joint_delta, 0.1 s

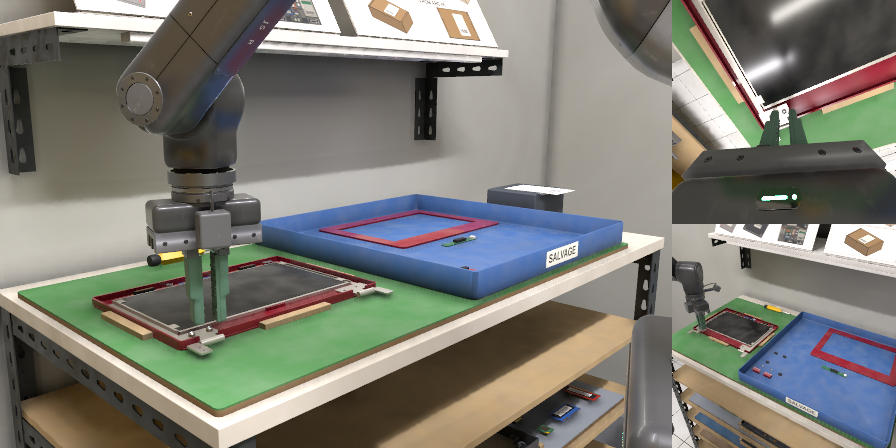R joints -6 51 85 0 45 45, 584 -9 839, 0 0 -100, -63 -78 0, 13. Torso joints 462. Base. Camera 179 532 1064, 42 -89 -20, -91 -42 0

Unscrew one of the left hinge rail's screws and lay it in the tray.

R500506498500496500500 B500500500
